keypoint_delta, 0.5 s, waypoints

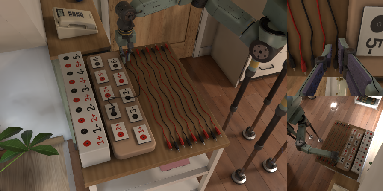R -51 885 1022, -1 100 2, -94 0 -33, 12. Base. Camera 920, 3 75 66, 100 -4 0

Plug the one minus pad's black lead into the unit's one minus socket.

R500519500
